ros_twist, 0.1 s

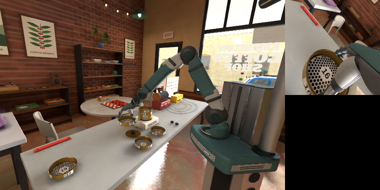R 524 -284 164, 1 1 -100, 83 -56 0, 96, tips 16 -25 117, 22 111 121, 4 109 124. Base. Camera 527 577 550, -12 -97 -22, -99 12 4

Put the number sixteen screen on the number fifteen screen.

twist: {linear: {x: -0.218, y: -0.094, z: 0.031}, angular: {x: -0.05, y: -0.02, z: -0.45}}
gripper: {position: 0.096}
thumb: {thumb_x: 0.000, thumb_y: 0.000, thumb_z: 0.000}
index: {index_x: 0.000, index_y: 0.000, index_z: 0.000}
middle: {middle_x: 0.000, middle_y: 0.000, middle_z: 0.000}
cmd_vel: {linear: {x: 0.000, y: 0.000}, angular: {z: 0.00}}
